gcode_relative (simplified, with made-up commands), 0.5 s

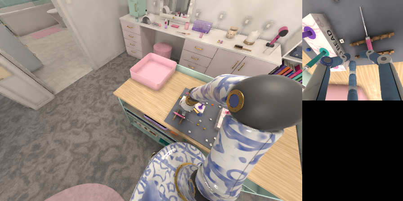R 438 184 73, 25 4 -97, -61 78 -12, 21, tips 0 -15 146, 25 14 146, -11 7 147. Base. Camera -1 190 715, 47 31 -83, 55 -83 0

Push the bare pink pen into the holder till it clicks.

G91 G1 X-24.7 Y0.8 Z-3.5 A16.3 B11.5 C-4.7 S23.1
M100 (middle) -2.4 1.7 0.0
